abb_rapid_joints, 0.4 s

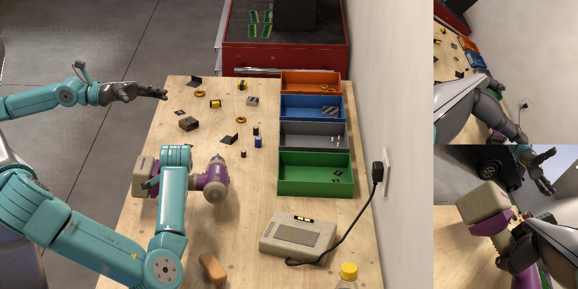R joints 48 34 -35 110 56 -71 -18, 531 -121 78, 29 4 -96, 47 87 17, 19, tips 14 27 122, 19 61 124, 5 61 126. L joints 53 43 -46 110 69 -20 98, 548 50 263, 2 -99 14, -98 0 18, 96, tips 15 12 123, 21 -106 124, 4 -106 125. Torso joints 311. Camera -362 -1346 1117, 54 66 -52, 77 -64 -1
T_ROB_R: MoveAbsJ [47.7,33.9,-35.1,110.5,55.5,-70.7,-17.5], vmax, fine, tool0;
T_ROB_R: g_MoveTo 19.5;
T_ROB_R: Set_thumb [13.5,26.6,122.4];
T_ROB_R: Set_index [19.0,61.1,124.0];
T_ROB_R: Set_middle [5.4,61.0,125.7];
T_ROB_L: MoveAbsJ [53.4,42.8,-45.8,110.2,69.1,-19.5,98.1], vmax, fine, tool0;
T_ROB_L: g_MoveTo 96.0;
T_ROB_L: Set_thumb [15.1,12.0,123.1];
T_ROB_L: Set_index [21.2,-105.7,124.2];
T_ROB_L: Set_middle [4.1,-106.2,125.3];
Set_torso [310.7];

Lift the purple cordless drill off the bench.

T_ROB_R: MoveAbsJ [53.1,34.8,-29.7,116.7,53.0,-77.0,-4.6], vmax, fine, tool0;
T_ROB_R: g_MoveTo 4.4;
T_ROB_R: Set_thumb [17.9,55.4,112.4];
T_ROB_R: Set_index [19.7,39.5,115.3];
T_ROB_R: Set_middle [4.4,48.9,118.7];
T_ROB_L: MoveAbsJ [53.2,42.9,-45.8,110.4,68.9,-19.5,98.2], vmax, fine, tool0;
T_ROB_L: Set_index [21.2,-105.6,124.3];
T_ROB_L: Set_middle [4.1,-106.1,125.3];
